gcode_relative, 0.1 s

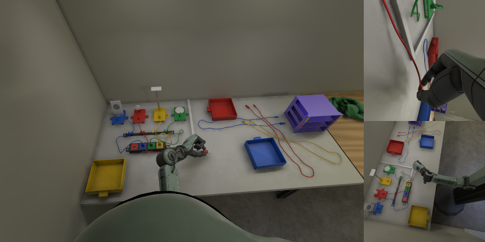R 484 -258 50, -25 -74 -62, 93 -35 5, 3, tips 18 41 148, 21 73 150, 9 53 76, -14 51 68. Base. Head -17 51. Camera 102 -22 848, 60 -18 -78, -29 -96 0

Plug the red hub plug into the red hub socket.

G91 G1 X3.9 Y17.9 Z8.8 A2.2 B-0.2 C4.3 S0.0
M100 (thumb) -0.1 1.7 -1.1
M100 (index) -0.1 -0.9 -1.1
